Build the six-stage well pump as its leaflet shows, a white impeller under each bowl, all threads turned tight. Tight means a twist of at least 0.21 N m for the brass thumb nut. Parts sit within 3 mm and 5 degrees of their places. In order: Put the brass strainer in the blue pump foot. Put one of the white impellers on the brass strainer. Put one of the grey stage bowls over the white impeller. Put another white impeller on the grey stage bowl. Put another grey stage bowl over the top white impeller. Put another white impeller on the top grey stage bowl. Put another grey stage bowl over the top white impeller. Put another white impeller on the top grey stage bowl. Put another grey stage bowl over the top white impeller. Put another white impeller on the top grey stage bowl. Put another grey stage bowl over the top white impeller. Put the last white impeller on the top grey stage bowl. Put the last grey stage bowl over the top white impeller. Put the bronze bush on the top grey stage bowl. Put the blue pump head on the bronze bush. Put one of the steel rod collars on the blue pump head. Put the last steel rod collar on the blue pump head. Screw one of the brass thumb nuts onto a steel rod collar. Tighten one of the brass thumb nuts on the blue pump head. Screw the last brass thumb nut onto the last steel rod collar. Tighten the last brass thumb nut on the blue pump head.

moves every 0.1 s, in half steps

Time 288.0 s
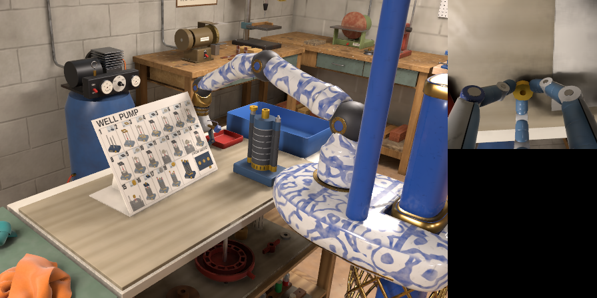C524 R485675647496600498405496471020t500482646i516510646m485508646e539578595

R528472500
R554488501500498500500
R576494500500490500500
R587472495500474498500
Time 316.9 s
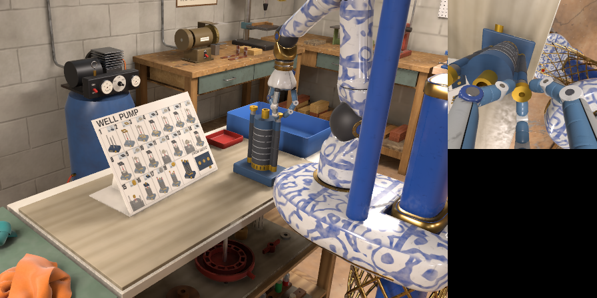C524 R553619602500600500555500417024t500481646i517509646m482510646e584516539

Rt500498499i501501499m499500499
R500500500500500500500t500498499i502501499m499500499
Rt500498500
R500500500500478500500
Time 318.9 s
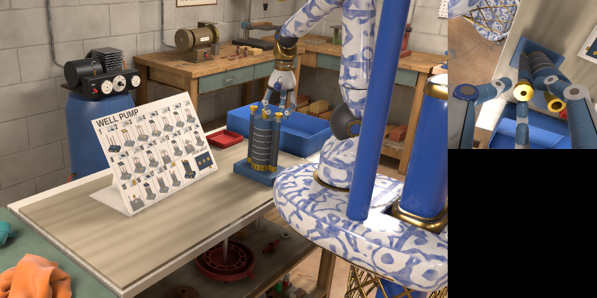C524 R553619602500600500423500564035t500475646i522513647m478512646e586516540

R500500500500376500500
R500500500498376500500
R500500500498376500500
R500500500500374500500
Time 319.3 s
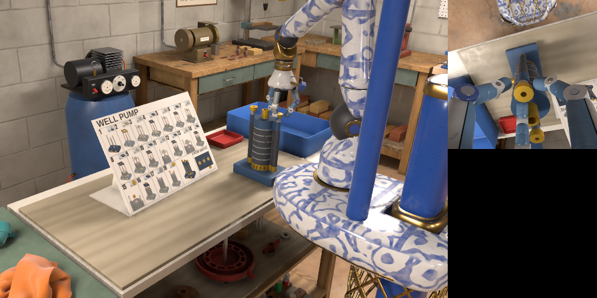C524 R553619602500600500402500481035t500475646i522513647m478512646e586516540

R500500500500376500500
R500500500500376500500
R498500500500376500500
R500500500500374500500t500504500i495497500m504498500
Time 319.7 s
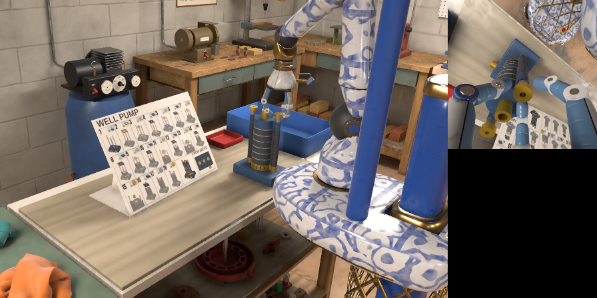C524 R552620602500600500444500417035t500475646i522513647m478512646e586516540

R502502500500374500500
R500502500500398500500t500504500i495497500
R500502500500446500500t500504500i495497499m504498500
R500500500t500504500m500501500
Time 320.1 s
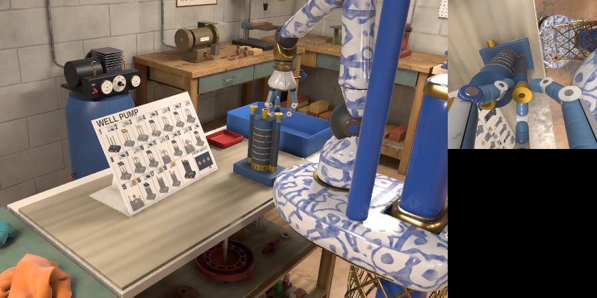C524 R553620602500600500509500400025t500479646i517510647m481511647e586516540

Rt500501500i499499499m501500499
R500500500500500500500t500507497i490494495m511494495
Rt500513494i482490490m519489490
Rt500516492i480488488m522488488
R500498500500522500500
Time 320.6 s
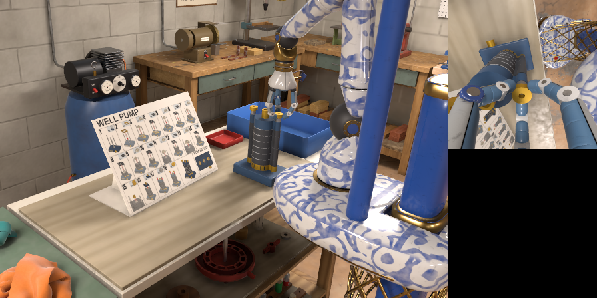C524 R553620602500600500509500400021t500482646i515508646m483510646e586516540

R500498500500570500500
R500498500500608500500t500514493i480491489m520488489
R500498500500622500500t500516491i477490486m521486486
R500498502500622500500t500518490i474489484m524484484
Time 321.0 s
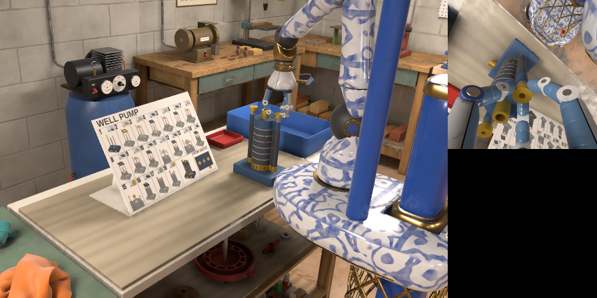C524 R553620602500600500439500421020t500482645i516507646m484511646e586516540

R500498502500624500500t500520488i472488481m526482481
R500498502500626498500t500520489i471488481
R502498502500626498500
R502498502502624500500t500517491i473490482m524483483
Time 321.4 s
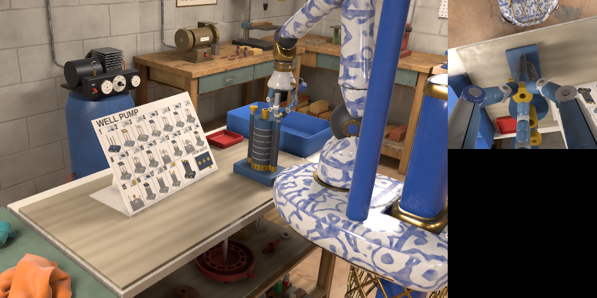C524 R553620602500600500400500498014t500486644i513505645m487510645e585516540

R502498502502624500500t500516491i474488483m524484483
R502498504500624500500
R502500504500624500500
R502500502502624500500i471493482m521481484
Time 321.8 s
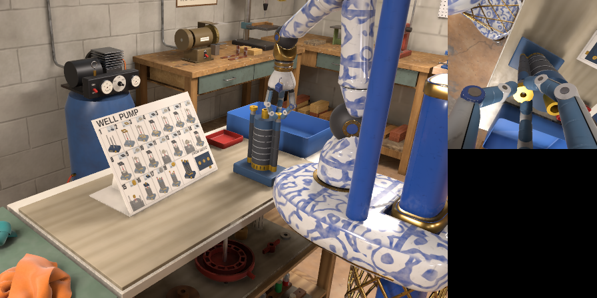C524 R553620602500600500436500576017t500485644i517500645m490513644e585516540

R500498502502626500500t500517491i470496483m517479485
R500498502500624500500
R502500502500624500500t500517491i469498483m515477485
R502500502502614500500t500517491i469499484m515478486
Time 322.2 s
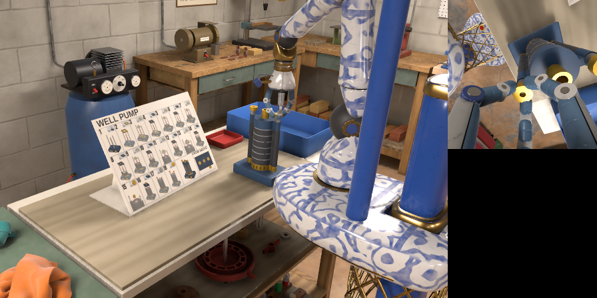C524 R552620602500600500519500598019t500483645i517501645m488513645e585516540

R502500502502596500500i469500484m515478486
R504500502500578500500
R504500500500572500500m519478484
R506500500500570500500
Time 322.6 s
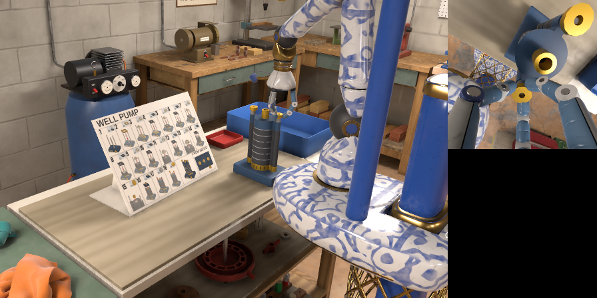C524 R552620602500600500564500577019t500483645i516504646m484511646e585516540

R506502499500570500500t501519489i470497483m522479483
R504502498500570498500
R504500498500570498500
R504500498500562500500t501520489i468498482m521476482
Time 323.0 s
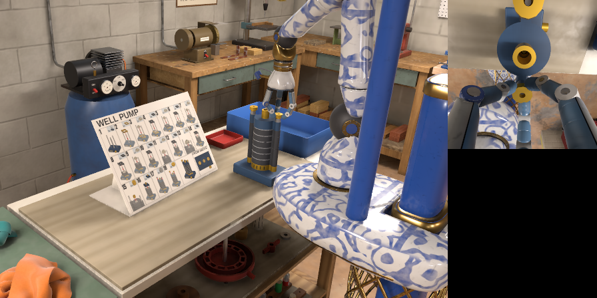C524 R552620602500600500595500532019t500483645i516503646m485512646e585516540

R502500500500500500500t501520489i467498481m522475481
hold
hold
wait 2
R502500498500502500500
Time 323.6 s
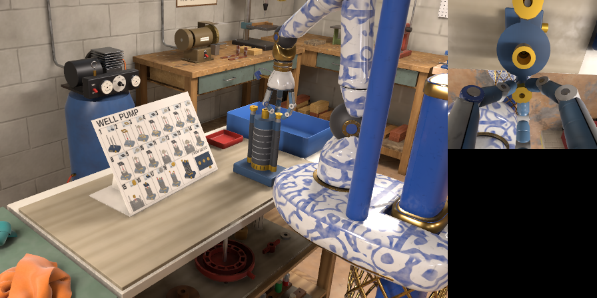C524 R552620602500600500593500537019t500483645i515504646m484511646e585516540

R502500498500514500500t501520489i467498481m523476481
R502500498500528500500
R502500498500536500500
R502500498500536500500t501520489i467499481m522474481
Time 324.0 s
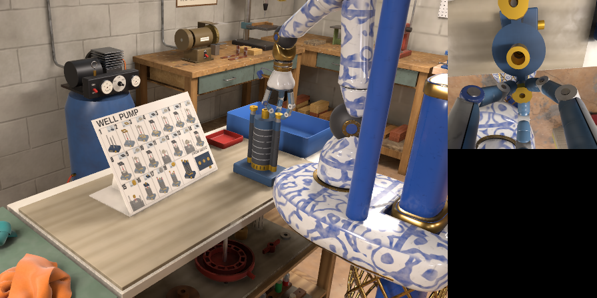C524 R552620602500600500598500522019t500483645i516504646m485512646e585516540

R502500498500528500500
R500500500500492500500
hold
hold
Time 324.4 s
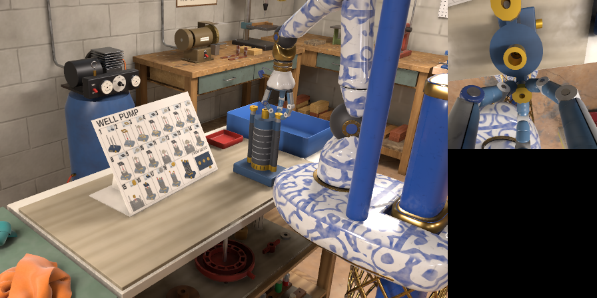C524 R552620602500600500598500519019t500483645i515505646m484511646e585516540

hold
Rt501520489i468499481
R500498498500498500500t500513493i477498488m518484488
R500498498500484500500t500503499i494500498m504495498
R500496498500476500500t500499500i501500500m499500500
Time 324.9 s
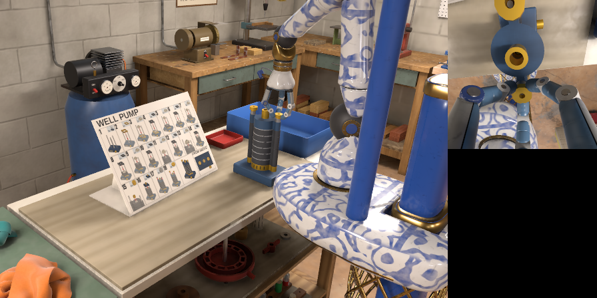C524 R552620602500600500597500522020t500483645i515505646m483511646e585516540

R502496498500482500500t500499500i501501500m499500500
Rt500498500i501501500m499501500
Rt500498499i501501499m498501499
Rt500494500i506505500m496502500
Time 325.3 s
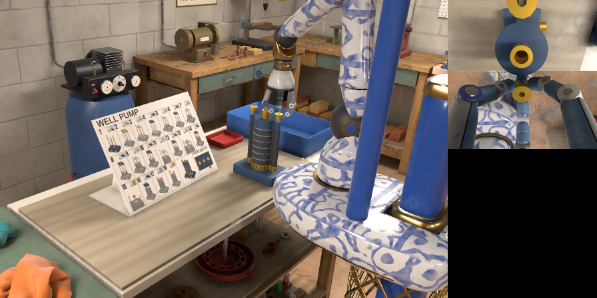C524 R552619602500600500595500533025t500480646i518506646m481512647e586516540

Rt500493501i506507500
Rt500495501
R500496500i502504500
R500482500i500501500m499500500
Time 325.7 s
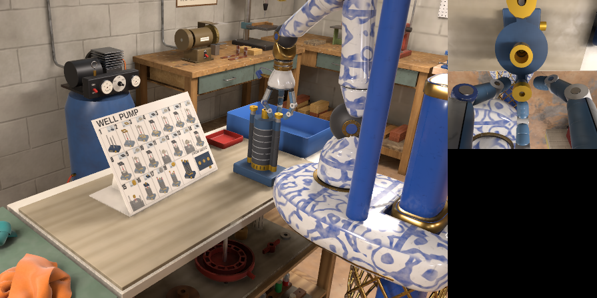C524 R552619602500600500595500532037t500474646i524513646m478514647e586516540

R500462500t500496500i503503500m496502500
R500438502t500490500i508505500m491505500
R500422502t500485500i513508500m487507500
R500418500t500485500i513508500m486507500
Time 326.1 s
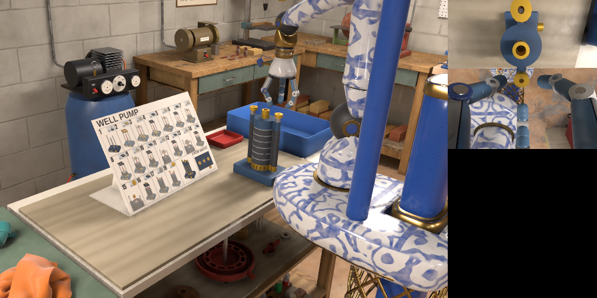C524 R552608602500600501595500532053t500465646i530517646m471517647e593515538

R500424500
R500440500i505503500
R498462500
R500484500
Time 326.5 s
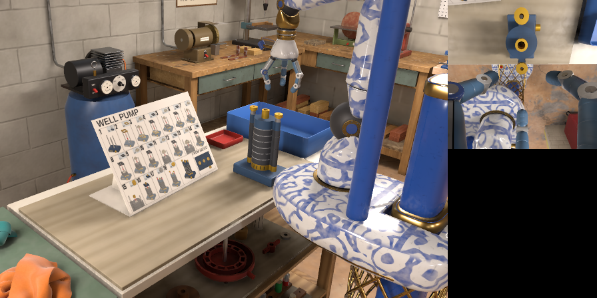C524 R552595602500600501595500532073t500455646i538522646m461522647e598515537

hold
R500500500
hold
hold
